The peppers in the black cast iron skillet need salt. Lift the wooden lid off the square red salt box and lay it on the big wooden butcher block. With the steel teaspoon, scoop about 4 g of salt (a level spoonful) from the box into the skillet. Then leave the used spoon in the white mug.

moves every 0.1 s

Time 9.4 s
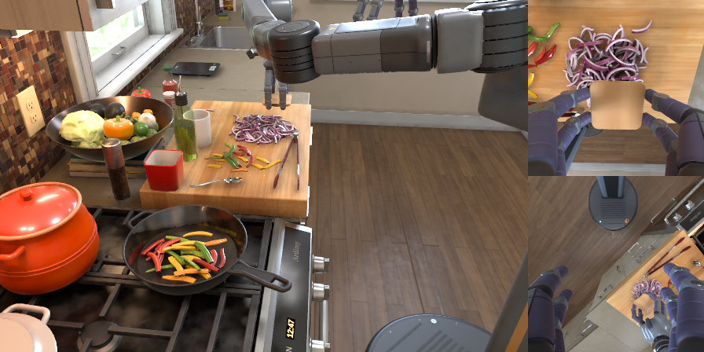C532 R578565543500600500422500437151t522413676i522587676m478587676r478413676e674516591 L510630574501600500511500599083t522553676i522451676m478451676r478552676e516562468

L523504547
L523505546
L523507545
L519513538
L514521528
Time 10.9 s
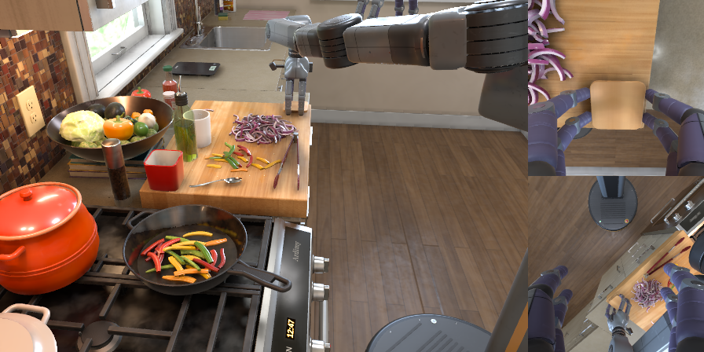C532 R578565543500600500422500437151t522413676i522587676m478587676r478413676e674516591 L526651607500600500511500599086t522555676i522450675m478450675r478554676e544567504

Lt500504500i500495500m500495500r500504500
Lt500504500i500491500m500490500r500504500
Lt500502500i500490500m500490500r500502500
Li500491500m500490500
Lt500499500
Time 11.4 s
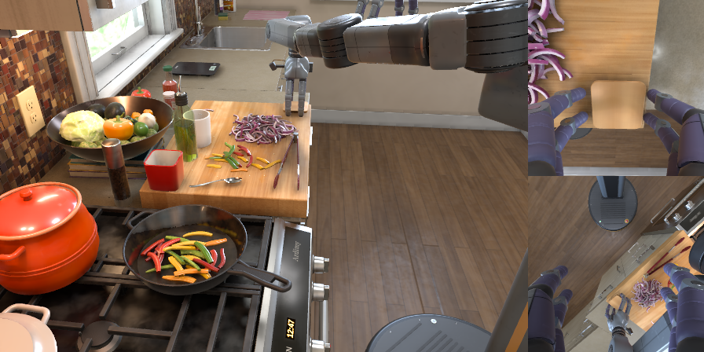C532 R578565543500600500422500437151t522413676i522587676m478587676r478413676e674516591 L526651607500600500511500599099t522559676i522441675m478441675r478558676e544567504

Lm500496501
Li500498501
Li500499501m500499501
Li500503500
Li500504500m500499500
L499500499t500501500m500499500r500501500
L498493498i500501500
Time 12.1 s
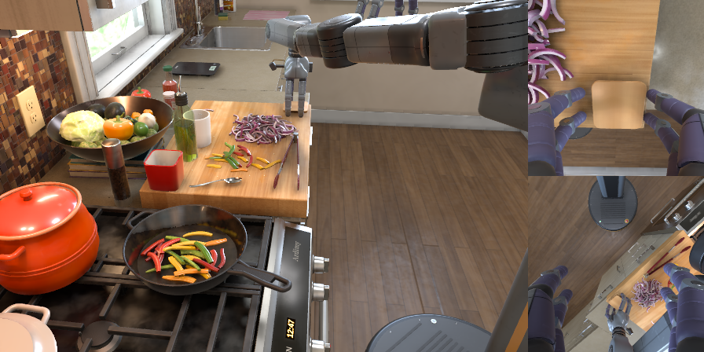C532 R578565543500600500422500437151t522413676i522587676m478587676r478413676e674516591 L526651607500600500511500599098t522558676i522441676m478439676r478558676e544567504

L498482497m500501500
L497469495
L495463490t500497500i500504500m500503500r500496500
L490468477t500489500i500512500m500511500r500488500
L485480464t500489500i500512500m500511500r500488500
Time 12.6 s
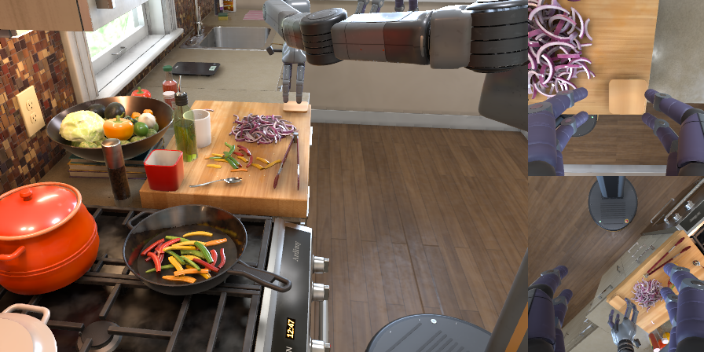C532 R578565543500600500422500437151t522413676i522587676m478587676r478413676e674516591 L522635599499600501511499599086t522552676i522447676m478445676r478552676e533563495

L480490455t500491500i500512496m500511500r500488496
L478496452t500491493i500512488m500512492r500488487
L479499451t500489487i500513482m500512488r500487482
L480500451t500489482i500512484m500512481r500489484
L480500451t500489486i500510490m500511486r500490491
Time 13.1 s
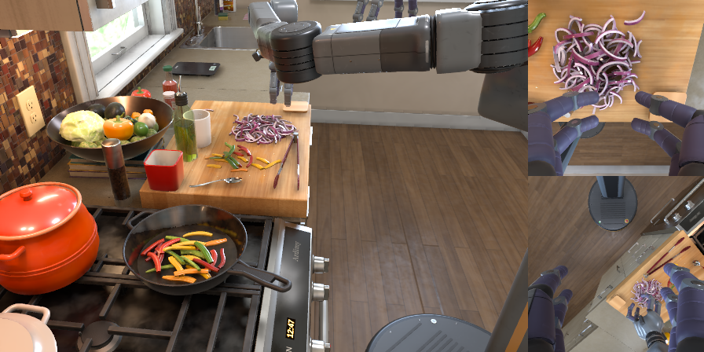C532 R578565543500600500422500437151t522413676i522587676m478587676r478413676e674516591 L511633573499600502511498599049t522535661i522468658m478465661r478532657e516563468

L479500451i500510497m500510492r500490497
L479500451t500495497i500506499m500510497r500489499
L479500451t500497500i500505500m500506499r500495500
L479499451499499499500t500496500i500505500m500505500r500496500
L479499451t500494500m500505500r500498500
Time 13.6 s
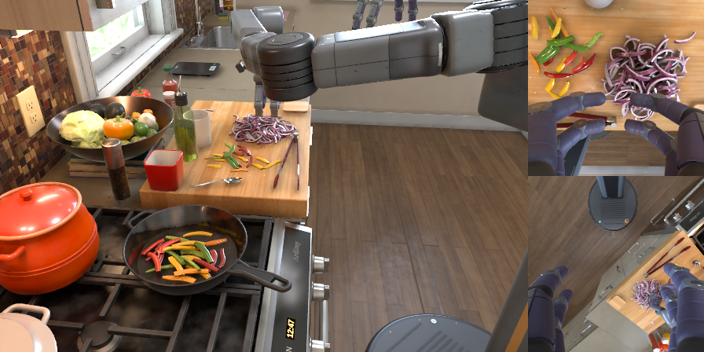C532 R578565543500600500422500437151t522413676i522587676m478587676r478413676e674516591 L501632548500600501510499599033t522528656i522476656m478475656r478523656e510562441

L479499451
L480499452t500496500
L480499452t500501500m500501500
L479499452t500499499i500504499m500503499r500496499
L477500453t500498500i500501500m500501500r500500501
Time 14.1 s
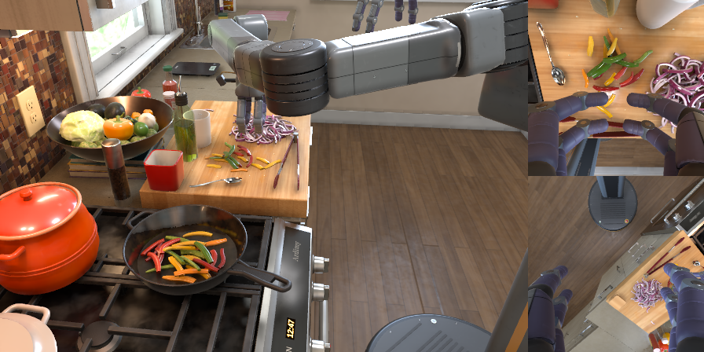C532 R578565543500600500422500437151t522413676i522587676m478587676r478413676e674516591 L489632518500600501510499599024t522523655i522480656m478480656r478519655e512558416

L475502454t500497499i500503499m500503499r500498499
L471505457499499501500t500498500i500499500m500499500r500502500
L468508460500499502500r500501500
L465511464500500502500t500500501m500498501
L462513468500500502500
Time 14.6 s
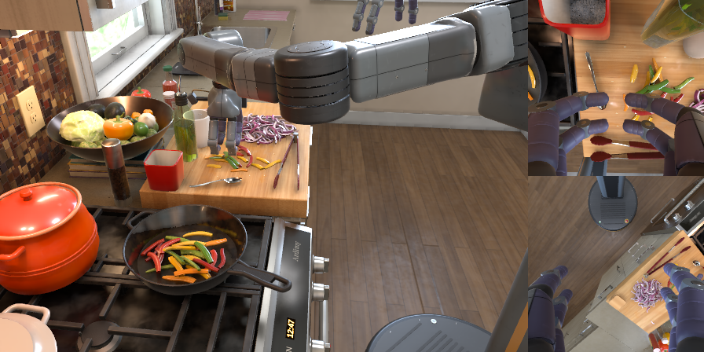C532 R578565543500600500422500437151t522413676i522587676m478587676r478413676e674516591 L472636495497600501510499600022t522521656i522480656m478480656r478520656e517554400

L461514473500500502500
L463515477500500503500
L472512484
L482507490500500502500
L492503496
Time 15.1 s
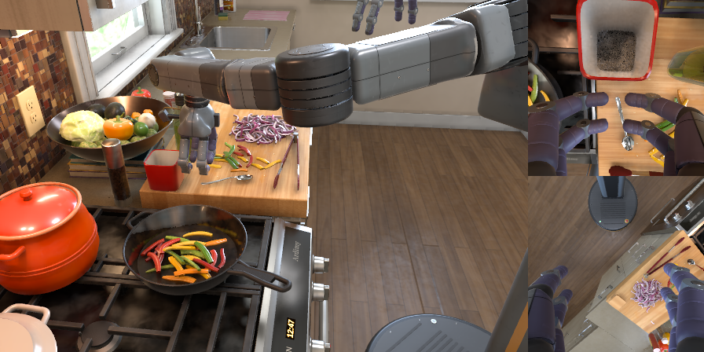C532 R578565543500600500422500437151t522413676i522587676m478587676r478413676e674516591 L457642486495600501510499600022t522521656i522480656m478479656r478520656e518554398

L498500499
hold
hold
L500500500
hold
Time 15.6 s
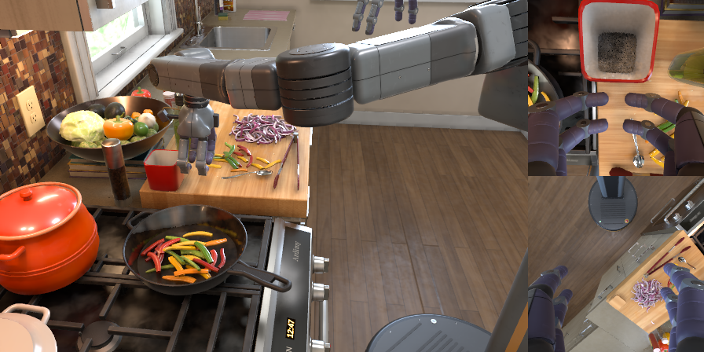C532 R578565543500600500422500437151t522413676i522587676m478587676r478413676e674516591 L456642485494600501510499600022t522521656i522480656m478479656r478520656e518554398

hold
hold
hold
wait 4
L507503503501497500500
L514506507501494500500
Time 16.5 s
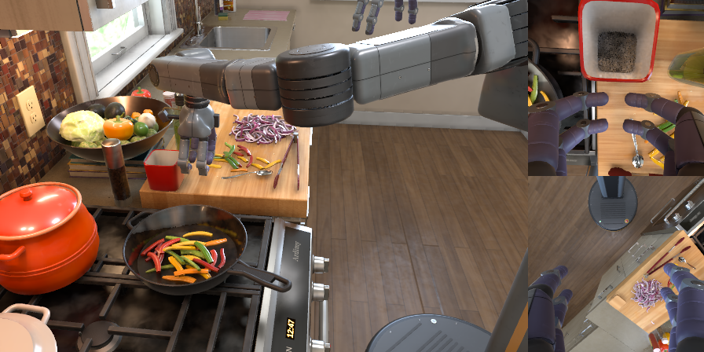C532 R578565543500600500422500437151t522413676i522587676m478587676r478413676e674516591 L458643486494600502508499600022t522521656i522480656m478479656r478520656e518554398

L519508509502493500500
L522509511503492500500
L523510511502491500500
L522511511502492500500
L517512508502494500500
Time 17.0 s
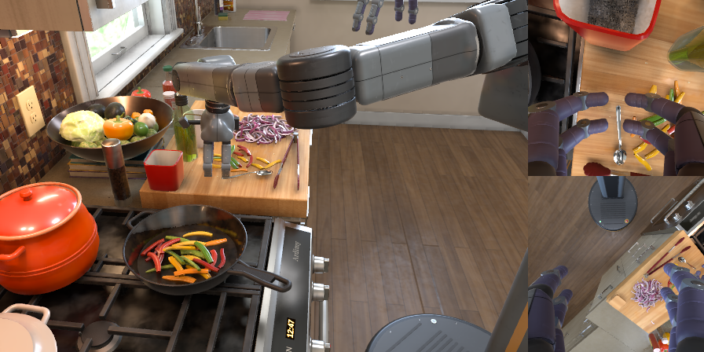C532 R578565543500600500422500437151t522413676i522587676m478587676r478413676e674516591 L469648492493600505493495600022t522521656i522480656m478479656r478520656e518555397

L511513505502496500500
L505514503
L502513501
L501510500
L501507500
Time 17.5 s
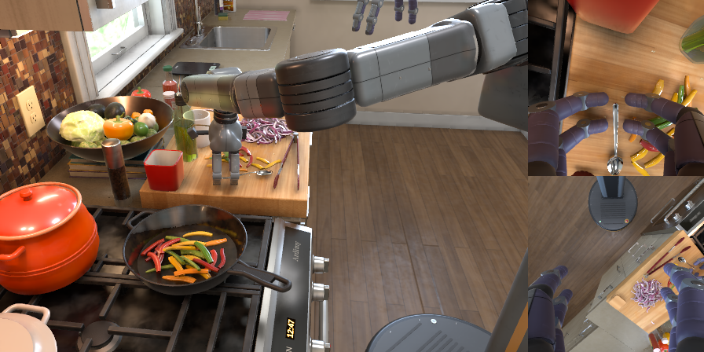C532 R578565543500600500422500437151t522413676i522587676m478587676r478413676e674516591 L472655494493600506489493599022t522521656i522480656m478479656r478520656e518556398

L500504500
hold
hold
hold
hold
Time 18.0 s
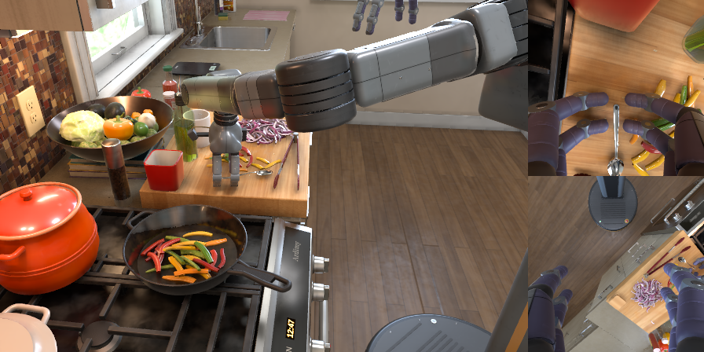C532 R578565543500600500422500437151t522413676i522587676m478587676r478413676e674516591 L472656493493600506489493599022t522521656i522480656m478480655r478520656e518557398

hold
Lm500499502
Lt500494500i500505500m500504501r500495500
hold
L500501501m500504501
Lt500497500i500505500m500504501r500495500
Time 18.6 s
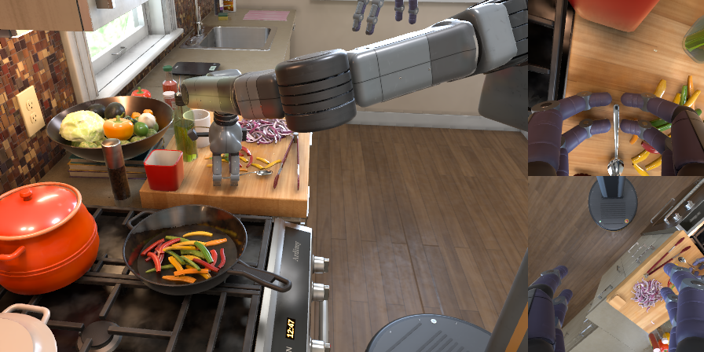C532 R578565543500600500422500437151t522413676i522587676m478587676r478413676e674516591 L472656493493600506489493599012t522515656i522485656m478484655r478516656e518557398

Lt500497500i500505500m500504501r500495500
Lt500497500m500504501r500495500
Lt500496500i500505500m500504501r500495500
Lt500496500i500505500m500504501r500495500
Lt500496499m500500501r500500501
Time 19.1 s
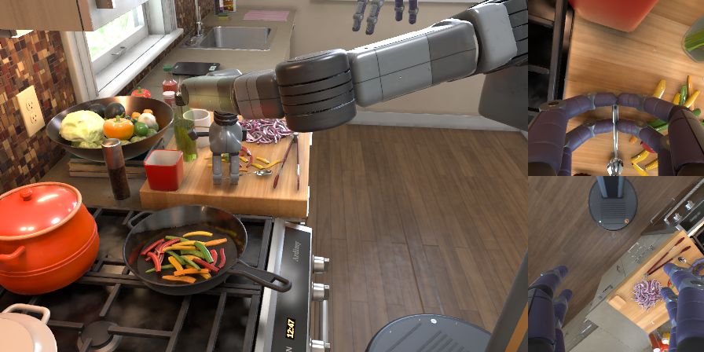C532 R578565543500600500422500437151t522413676i522587676m478587676r478413676e674516591 L472656494493600506489493599000t522511656i522491656m478488656r478510656e518557398

Lt500496500i500503500m500499500r500501500
Lt500500499i500501499m500502499r500498498
Lt500500499i500502499m500503499r500496498
Li500502498
Lt500499499
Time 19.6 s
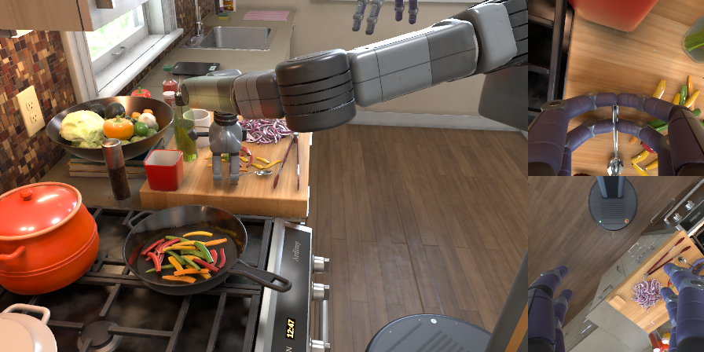C532 R578565543500600500422500437151t522413676i522587676m478587676r478413676e674516591 L472656494493600506489493599000t522510656i522493655m478488655r478510656e518557398

L500502500t500498498i500504498m500505498r500494497
Lt500499499i500502499m500503499r500496498
hold
hold
hold
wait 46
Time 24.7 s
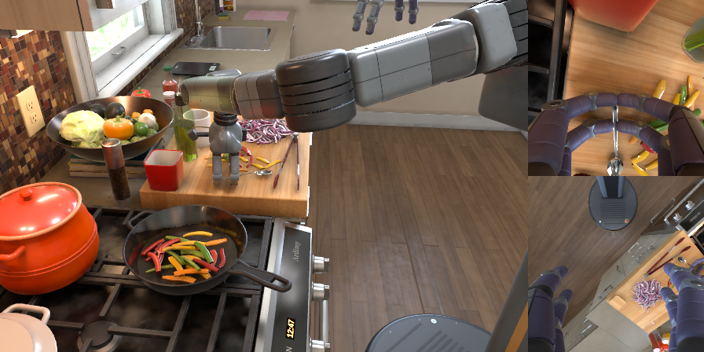C532 R578565543500600500422500437151t522413676i522587676m478587676r478413676e674516591 L472656494493600506489493599000t522509655i522493655m478488655r478510656e518557398

L500495500
L500489500499499500500
L498482500499497499500
L497477500499495498500
L495469500498492497500m500503499
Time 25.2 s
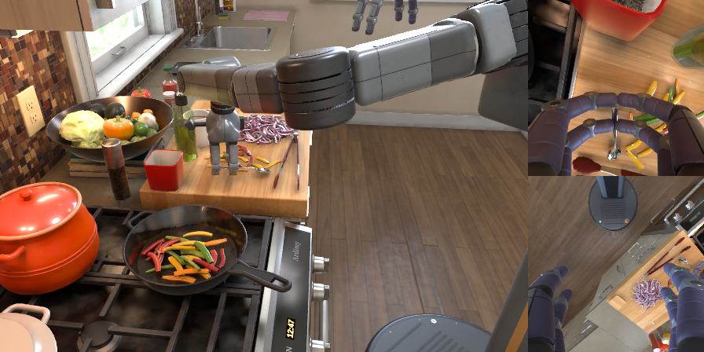C532 R578565543500600500422500437151t522413676i522587676m478587676r478413676e674516591 L471647493495600504483495598000t522509655i522493655m478488656r478510656e518555397

L493463499497489496500
L488463496497486496500
L482469492498484496500
L477480488499483497500
L473490484500483498500
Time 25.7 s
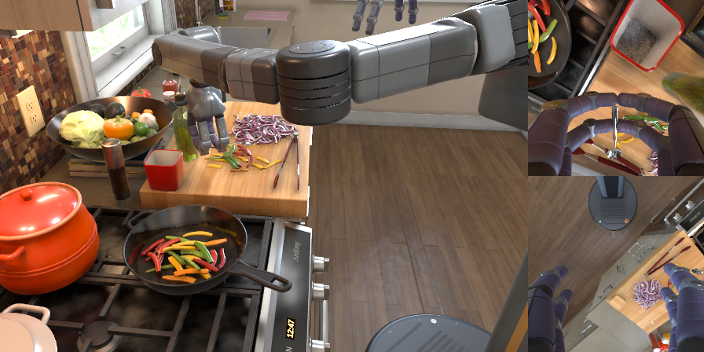C532 R578565543500600500422500437151t522413676i522587676m478587676r478413676e674516591 L462631489501600501455500589000t522510655i522493655m478488656r478510656e517554399

L470496480500483499500
L469499478500483499500
L469500478500483499500
L467500478500483500500
L466500477500483500500
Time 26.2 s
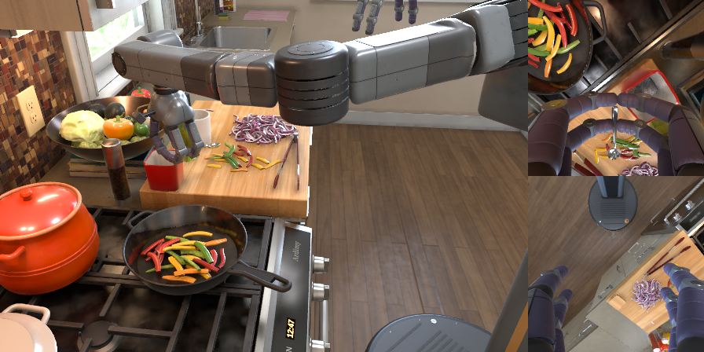C532 R578565543500600500422500437151t522413676i522587676m478587676r478413676e674516591 L444631476503600502428501570000t522510655i522493655m478488656r478510656e517554400

L465501476500483500500
L465502476501483500500
L466501478501484501500
L473501483500488501500
L483500489500493501500
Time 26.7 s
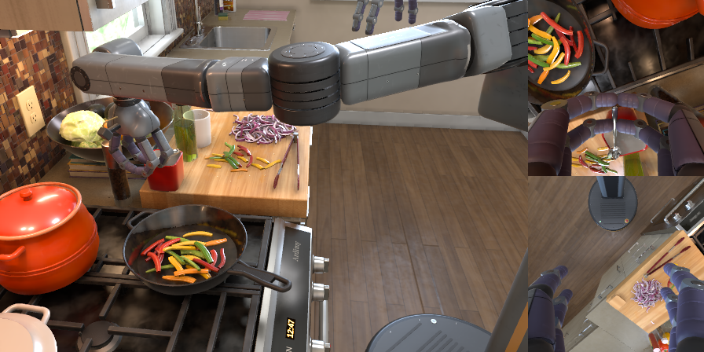C532 R578565543500600500422500437151t522413676i522587676m478587676r478413676e674516591 L428632465503600504413501548000t522510655i522493655m478488656r478510656e515556405

L492499494500496501500
hold
hold
hold
L499500502498502502500
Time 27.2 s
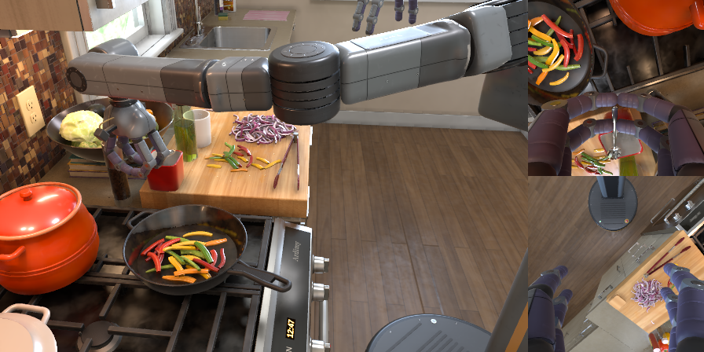C532 R578565543500600500422500437151t522413676i522587676m478587676r478413676e674516591 L426631464502600504411500545000t522510655i522493655m478488656r478510656e515556406

L498500503496503504500
L498500505494504506500
L497499507493506508500
L497497508491507510500
L496496508488507511500
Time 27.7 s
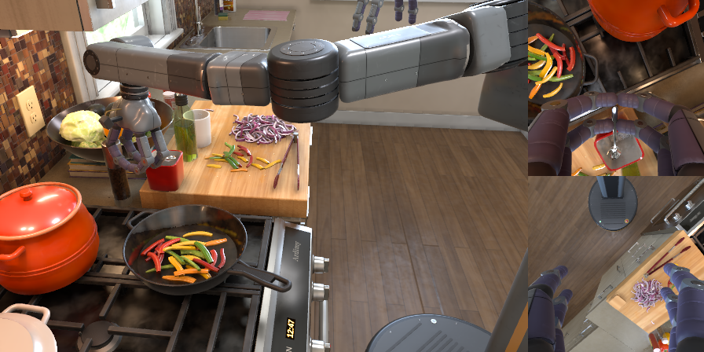C532 R578565543500600500422500437151t522413676i522587676m478587676r478413676e674516591 L424631466487599490417495555000t522510655i522493655m478488656r478510656e514556407

L496496508487507511500e496495509
L497495508487507510500
L497494509487507510500
L498495510486507511500
L499495509487507511500
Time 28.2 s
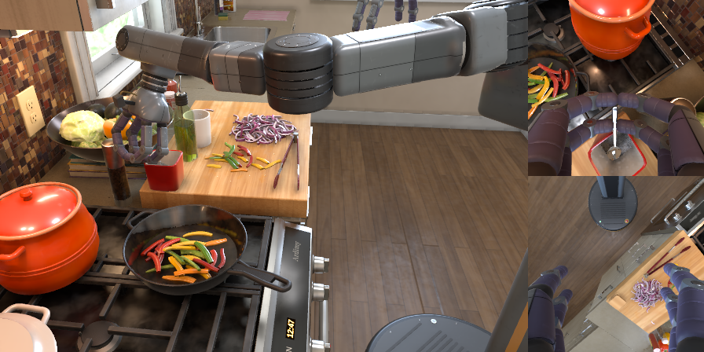C532 R578565543500600500422500437151t522413676i522587676m478587676r478413676e674516591 L421628470466588469426495567000t522510655i522493655m478488656r478510656e513555411

L499496509488507511500
L500497510488507512500
L501497510488507512500
L502499509488506512500
L504500508488504512500
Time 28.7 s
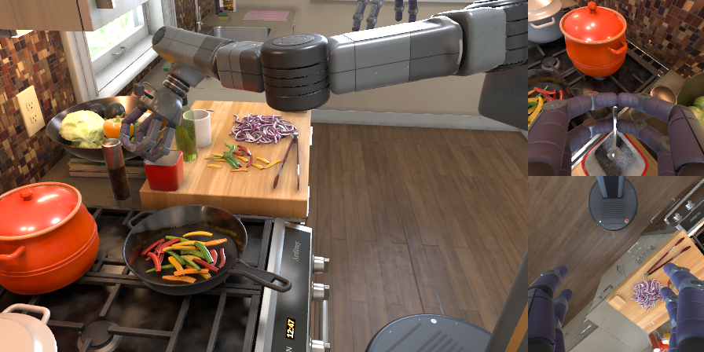C532 R578565543500600500422500437151t522413676i522587676m478587676r478413676e674516591 L420626475443570456436497577000t522510655i522493655m478488656r478510656e512556415

L505502507489503511500
L504502506491503510500
L503502504494502507500
L502501502496501505500
L502502501499500501500
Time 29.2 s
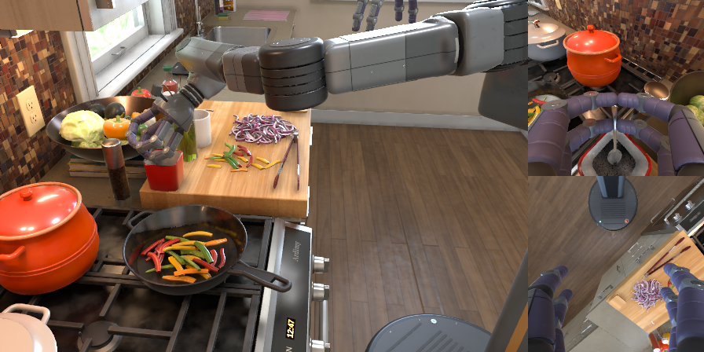C532 R578565543500600500422500437151t522413676i522587676m478587676r478413676e674516591 L421626477433555450439498579000t522510655i522493655m478488656r478510656e511558419

L501503500503499497500
L501503499505498495500
L502504499505498493500
L502505499506498493500
L502505499506498493500
